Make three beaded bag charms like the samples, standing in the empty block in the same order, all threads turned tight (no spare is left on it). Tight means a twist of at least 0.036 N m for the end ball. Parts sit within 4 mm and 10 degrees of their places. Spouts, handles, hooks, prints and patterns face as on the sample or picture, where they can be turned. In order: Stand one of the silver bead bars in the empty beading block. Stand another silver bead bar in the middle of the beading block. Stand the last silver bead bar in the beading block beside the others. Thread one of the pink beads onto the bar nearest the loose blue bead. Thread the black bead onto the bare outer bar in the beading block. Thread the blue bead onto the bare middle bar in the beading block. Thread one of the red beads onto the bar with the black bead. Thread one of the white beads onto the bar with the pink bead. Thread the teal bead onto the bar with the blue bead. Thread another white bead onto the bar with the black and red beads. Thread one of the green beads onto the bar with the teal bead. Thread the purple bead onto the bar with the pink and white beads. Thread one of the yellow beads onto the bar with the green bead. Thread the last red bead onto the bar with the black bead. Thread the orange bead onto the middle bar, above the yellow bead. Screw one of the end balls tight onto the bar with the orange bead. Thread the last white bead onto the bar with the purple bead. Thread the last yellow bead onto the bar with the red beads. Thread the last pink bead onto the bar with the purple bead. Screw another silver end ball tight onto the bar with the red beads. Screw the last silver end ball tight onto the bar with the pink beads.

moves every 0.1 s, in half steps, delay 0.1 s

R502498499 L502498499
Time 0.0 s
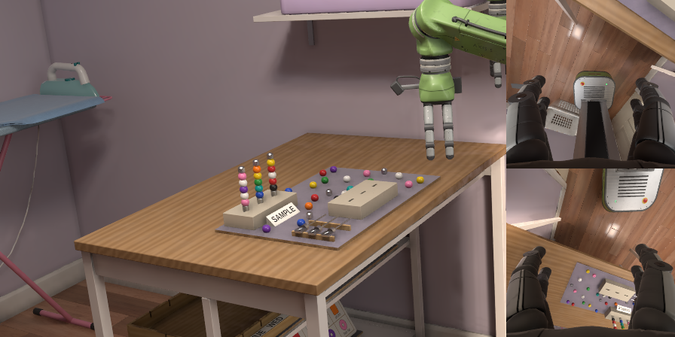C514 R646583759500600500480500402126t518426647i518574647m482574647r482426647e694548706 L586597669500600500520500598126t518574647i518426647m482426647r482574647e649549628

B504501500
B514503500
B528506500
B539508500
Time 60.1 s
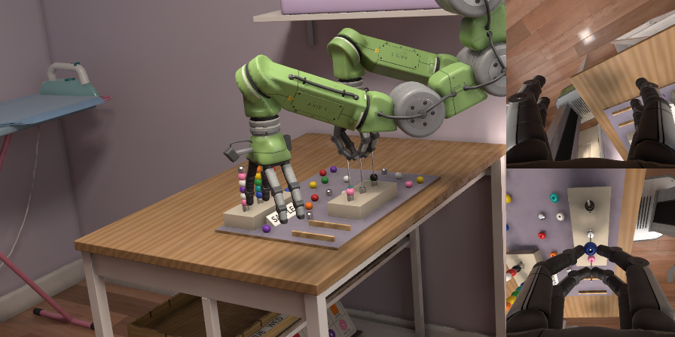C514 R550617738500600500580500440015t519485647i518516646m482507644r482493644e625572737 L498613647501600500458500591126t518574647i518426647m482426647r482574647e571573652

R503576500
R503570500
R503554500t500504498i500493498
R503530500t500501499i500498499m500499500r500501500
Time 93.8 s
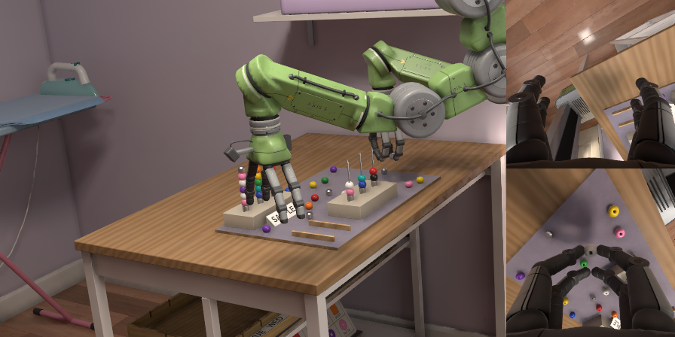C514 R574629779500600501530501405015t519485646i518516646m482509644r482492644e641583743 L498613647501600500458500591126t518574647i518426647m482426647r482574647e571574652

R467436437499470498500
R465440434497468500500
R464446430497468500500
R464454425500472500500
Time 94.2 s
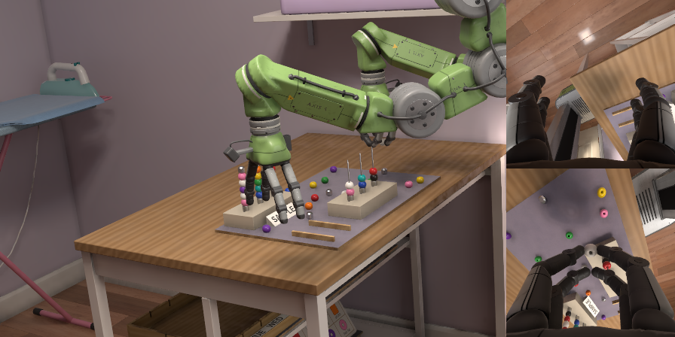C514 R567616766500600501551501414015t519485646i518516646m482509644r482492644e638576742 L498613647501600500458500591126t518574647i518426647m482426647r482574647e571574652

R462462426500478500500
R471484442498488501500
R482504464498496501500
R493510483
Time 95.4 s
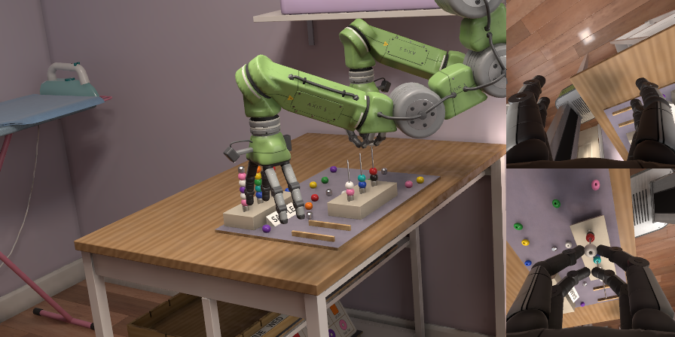C514 R559613752500600500562500422015t519485646i518516646m482509644r482492644e632573740 L498613647501600500458500591126t518574647i518426647m482426647r482574647e571574652

R503542500
R504554499
R503550500
R502538499t500504499i500494498
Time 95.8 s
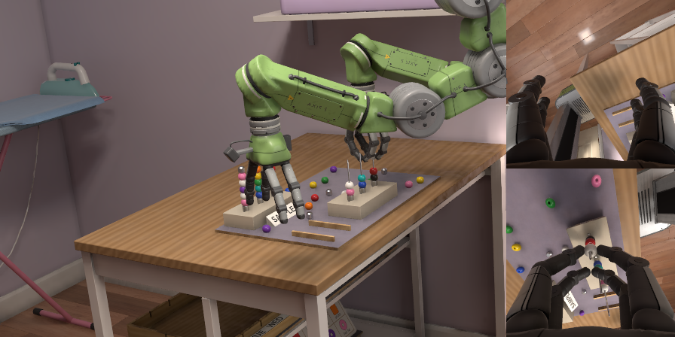C514 R559623752500600500562499422015t519485646i518516646m482509644r482492644e633578740 L498613647501600500458500591126t518574647i518426647m482426647r482574647e571574652

R503522500t500501500i500498500
Rt500499500i500501500m500501500r500499500
Ri500501500m500502500r500498500
Rt500498499i500502499m500503500r500497500
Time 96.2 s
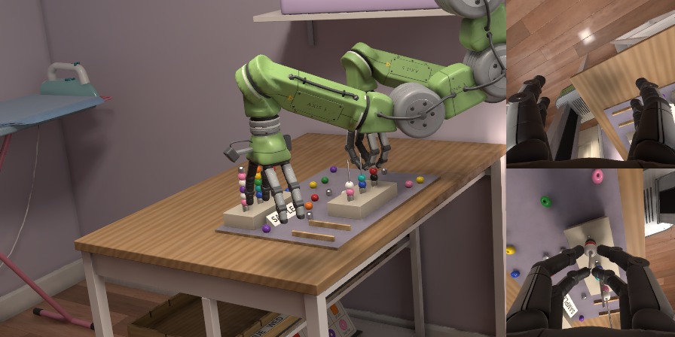C514 R559627752500600500562500422017t519484647i518517647m482509644r482491644e633581740 L498613647501600500458500591126t518574647i518426647m482426647r482574647e571574652

Rt500498499i500503499m500503500r500497500
Rt500497500i500503500m500503500r500497500
Rm500505501r500494501
Rm500506502r500493502
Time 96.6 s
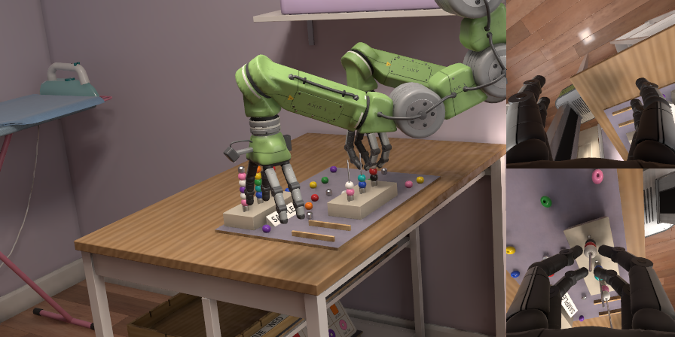C514 R559627752500600500562500422022t519481646i518520646m482512644r482488644e634581740 L498613647501600500458500591126t518574647i518426647m482426647r482574647e571574652

Rm500506502r500494502
Rm500505502r500495502
Rt500499500
Rm500502501
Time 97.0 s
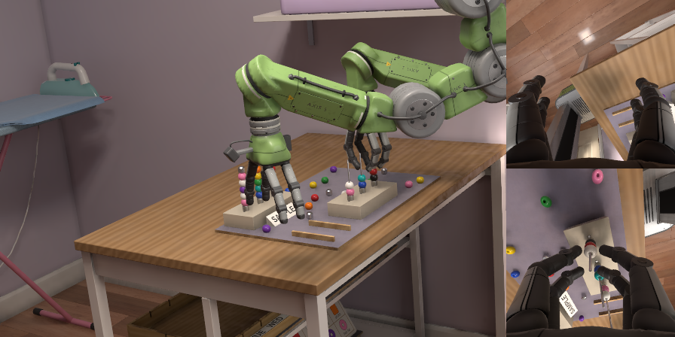C514 R559627752500600500562500422023t519480646i518520646m482518646r482482646e634581740 L498613647501600500458500591126t518574647i518426647m482426647r482574647e571574652

R503496500
R503478500
R502456503
R501434519
R500428537500504500500
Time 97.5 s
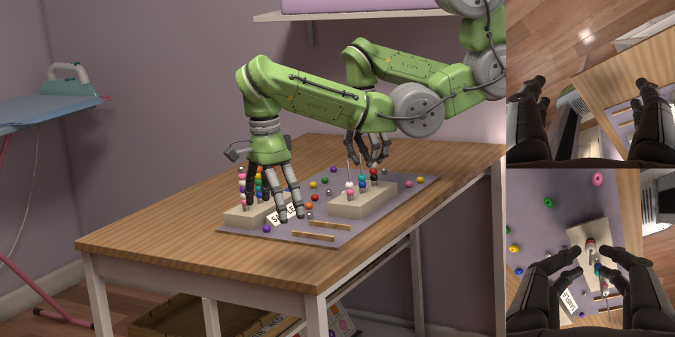C514 R559623752500600500562500422024t519480646i518520646m482520647r482480646e633579740 L498613647501600500458500591126t518574647i518426647m482426647r482574647e571574652

R499460564500516500500
R500506586500530500500
R500548593500548500500
R500574586500558500500e486536525
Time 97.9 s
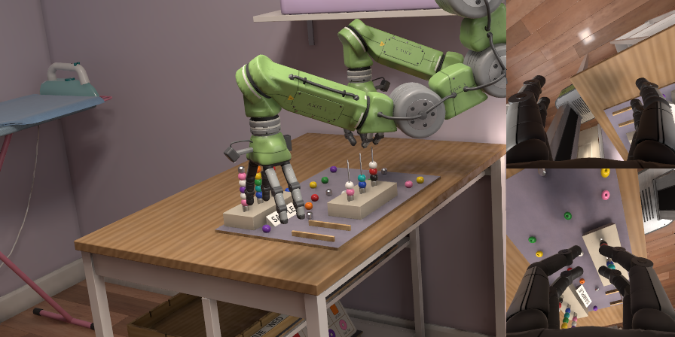C514 R559615764500600500553500415024t519480646i518520646m482520647r482480646e630574743 L498613647501600500458500591126t518574647i518426647m482426647r482574647e571574652

R500590572500560500500
R501596556503556500500
R502580533503538500500
R502560516501518502500
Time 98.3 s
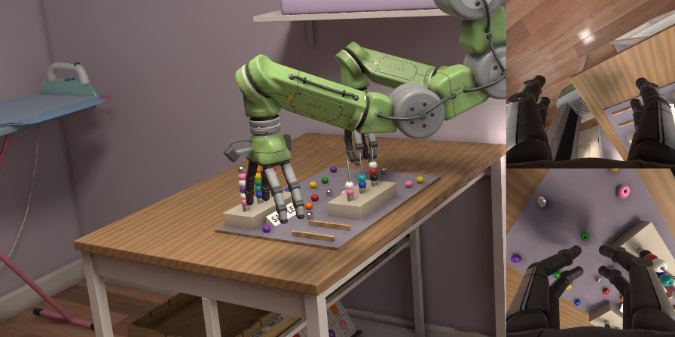C514 R558632780501600499515499401024t519479646i518520646m482520647r482480646e627582748 L498613647501600500458500591126t518574647i518426647m482426647r482574647e571574652

R501532504501506502500
R503510500
hold
hold
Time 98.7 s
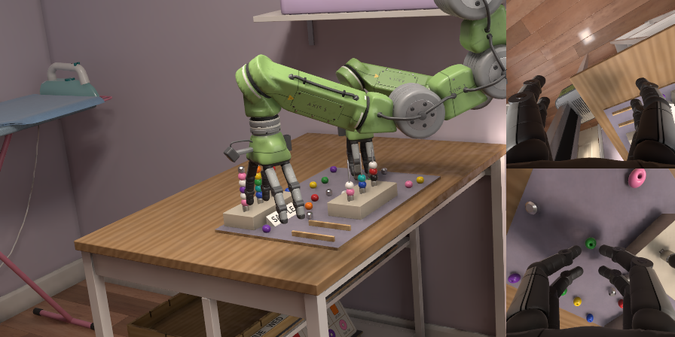C514 R558641782501600499506499400024t519479646i518520646m482520647r482480646e627586749 L498613647501600500458500591126t518574647i518426647m482426647r482574647e571574652

R502512499501502502500
R504524499t500502500i500498500m500497500r500502500
R504530499501500502500t500504500i500496500m500495500r500504500
R503528500m500495500r500504500
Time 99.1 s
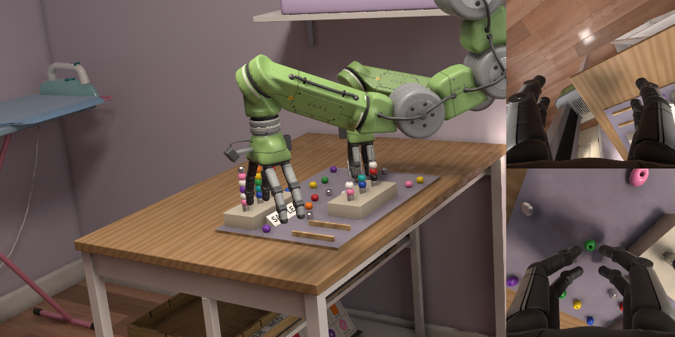C514 R559643782500600500505500400024t519480646i518520646m482520647r482480646e628587748 L498613647501600500458500591126t518574647i518426647m482426647r482574647e571574652

R502518499t500504500i500496500r500504500
Rt500502500i500497499m500496499r500503499
Rt500505498i500492497m500492497r500508497
R501502502
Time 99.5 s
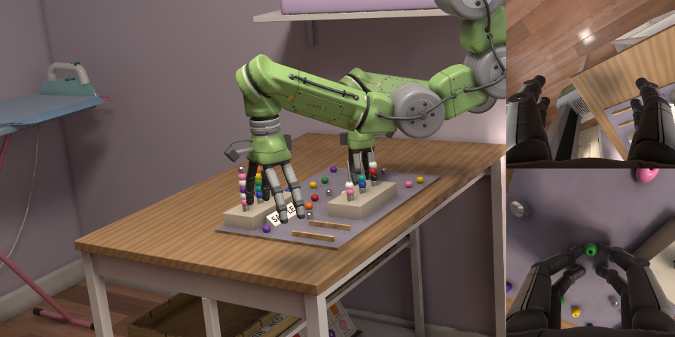C514 R559647782499600500506500400017t519483646i518516646m482515646r482485646e629588748 L498613647501600500458500591126t518574647i518426647m482426647r482574647e571574652

Rt500506498m500494498r500506498
Ri500493498
Rt500505499
hold
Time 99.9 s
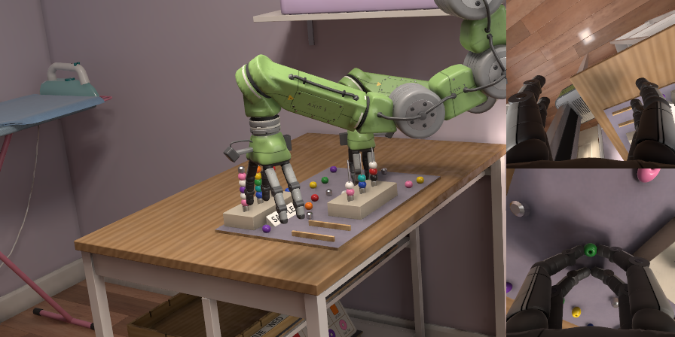C514 R559647782500600501506501400015t519484646i518516646m482507644r482492644e628588748 L498613647501600500458500591126t518574647i518426647m482426647r482574647e571574652

hold
R503484498500498500500
R503462493500494500500
R497434482500480500500
R495416469500466500500
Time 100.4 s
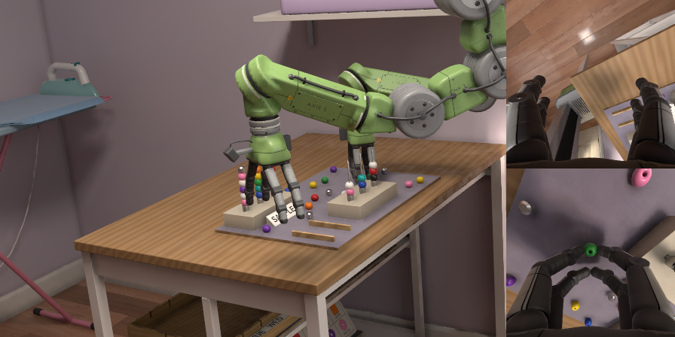C514 R559642781500600501509501400015t519484646i518516646m482507644r482492644e629587748 L498613647501600500458500591126t518574647i518426647m482426647r482574647e571574652

R492408454500454500500
R491412440500446500500
R489420429499444498500
R486428422499450498500
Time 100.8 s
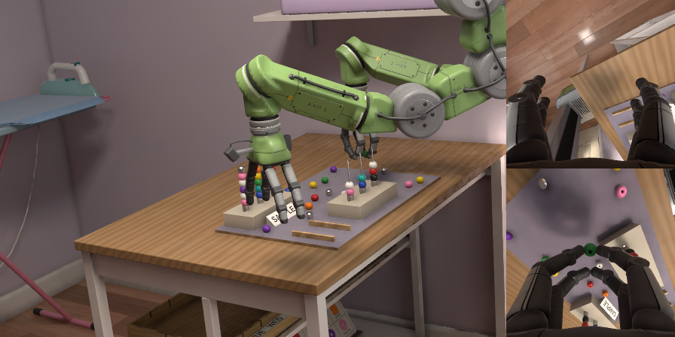C514 R557624771499600501542502409015t519484646i518516646m482507644r482492644e628580746 L498613647501600500458500591126t518574647i518426647m482426647r482574647e571574652

R484436413499464498500
R482444407499480498500e489458478 Le500502500
R481458405
R485474410498498501500
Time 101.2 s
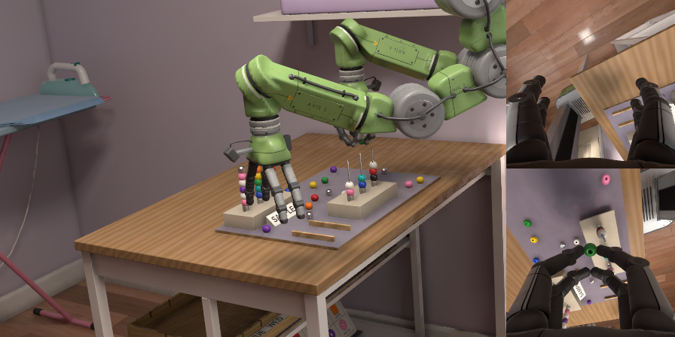C514 R553611752500600501561501421015t519484646i518516646m482507644r482492644e626572741 L498613647501600500458500591126t518574647i518426647m482426647r482574647e571574652

R489500434
R495514462
R498514484
hold
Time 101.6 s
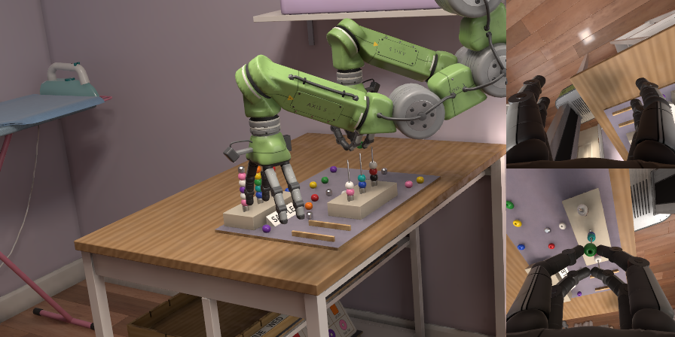C514 R550611740500600501562501421015t519484646i518516646m482507644r482492644e624571737 L498613647501600500458500591126t518574647i518426647m482426647r482574647e571574652

hold
hold
hold
R502510499499500498500
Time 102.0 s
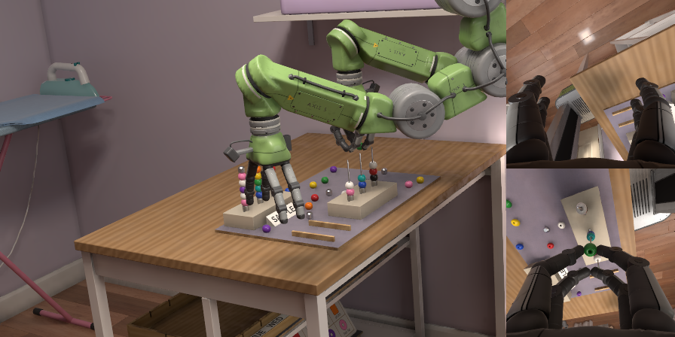C514 R550611739499600500562501421015t519484646i518515646m482507644r482492644e624572737 L498613647501600500458500591126t518574647i518426647m482426647r482574647e571574652

R502524499e500506500 Le498502501
R502542499
R503554500
R503558500
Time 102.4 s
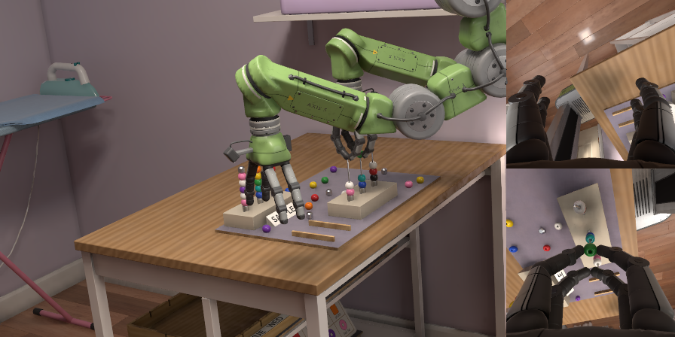C514 R550618739500600500562500421015t519484646i518515646m482507644r482492644e624573737 L498613647501600500458500591126t518574647i518426647m482426647r482574647e571574652

R503552500t500504498i500495499
R503532500t500501500i500498500
Rt500499500i500501500m500501500r500499500
Rt500498500m500502500r500498500
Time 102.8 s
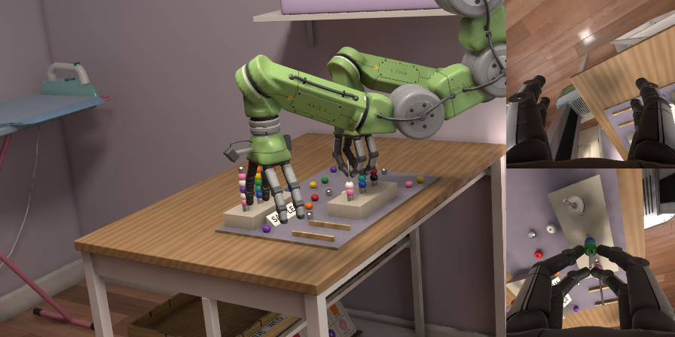C514 R550627739500600500562500421015t519484646i518516646m482507644r482492644e625579737 L498613647501600500458500591126t518574647i518426647m482426647r482574647e571574652

Rt500498500i500502499m500503500r500497500
Rt500498500i500502500m500503500r500497500
Rt500497500i500503500m500503500r500497500
Rt500498500m500508502r500494502
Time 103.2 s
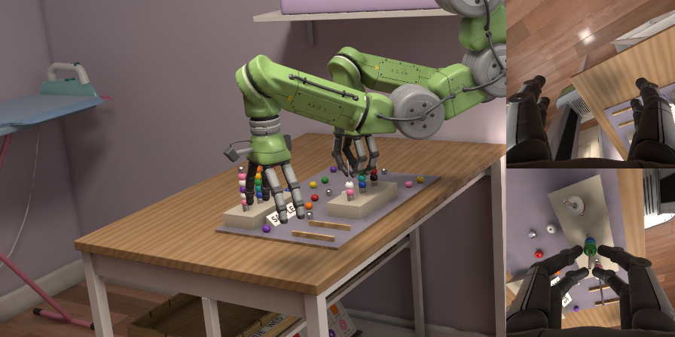C514 R550627739500600500562500421020t519481647i518518646m482510644r482489644e626579737 L498613647501600500458500591126t518574647i518426647m482426647r482574647e571574652

Rm500508502r500493502
Rm500508502r500493502
hold
Rm500503501r500497501
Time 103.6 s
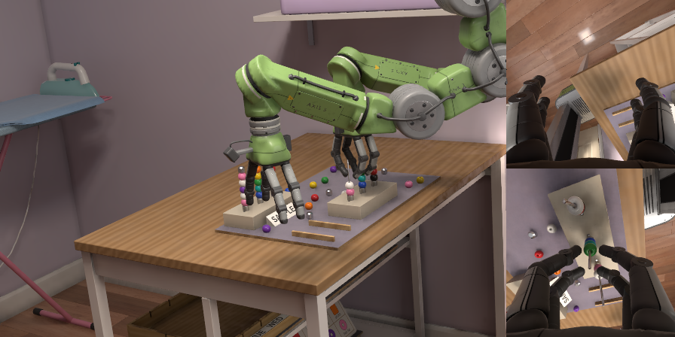C514 R550627739500600500562500421024t519480647i518520646m482518646r482482646e626579737 L498613647501600500458500591126t518574647i518426647m482426647r482574647e571574652

hold
hold
R503478500
R503456500
R503434500500504500500
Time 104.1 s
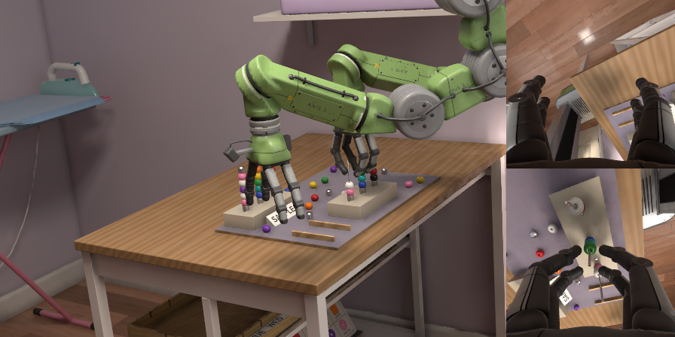C514 R550624739500600500562500421024t519480647i518520646m482520646r482480646e625579737 L498613647501600500458500591126t518574647i518426647m482426647r482574647e571574652

R502428503500506500500
R498444521500508500500
R495474545500510500500
R491500573500516500500
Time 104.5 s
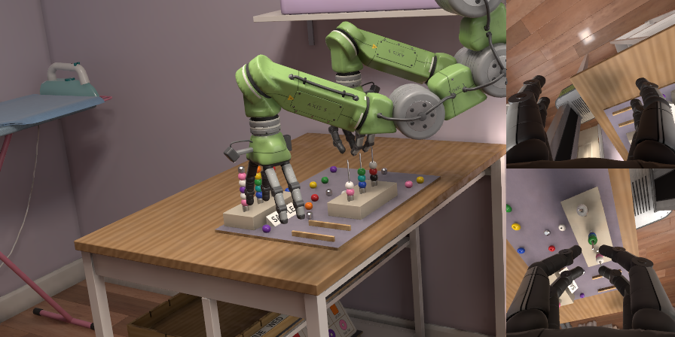C514 R549612742500600500558500418024t519480647i518520646m482520646r482480646e624572738 L498613647501600500458500591126t518574647i518426647m482426647r482574647e571574652

R490516593500520500500
R489520601500522500500
R487524603502522499500
R488526600502524499500
